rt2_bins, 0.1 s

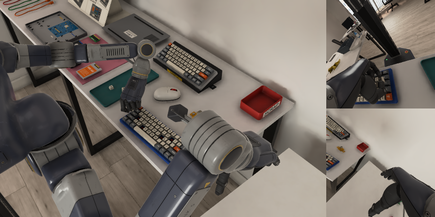R 334 -490 366, 0 0 -100, 100 0 0, 96, tips 15 -12 123, 21 106 124, 4 106 125, -13 107 122, -28 104 102. L 453 71 55, 0 0 -100, 95 31 0, 4, tips 18 -33 107, 18 -58 108, 7 -45 62, -10 -42 56, -22 -42 51. Base. Camera -2 -676 920, 44 55 -71, 74 -67 -5

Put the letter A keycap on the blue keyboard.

0 128 128 128 128 128 128 0 128 128 128 128 128 128 128 128 128 128 128 128 128 128 128 129 122 125 128 128 110 255 128 128 128 128 128 128 128 128 128 128 128 128 128 128 128 128 128 128
